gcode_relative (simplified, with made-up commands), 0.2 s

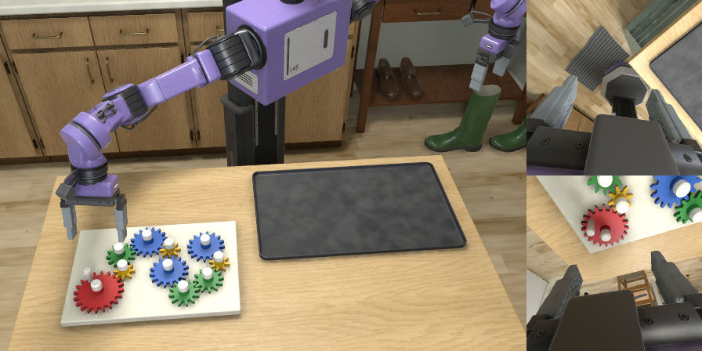R 298 -772 1049, 24 -24 -94, 70 71 0, 94. L 556 211 1125, 0 0 -100, 0 -100 0, 94. Base. Camera 1094 -1007 1912, -55 48 -68, 66 75 -1

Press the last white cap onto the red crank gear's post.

T1 G91 G1 X-0.6 Y0.4 Z0.8 A0.0 B0.0 C0.0 S94.0
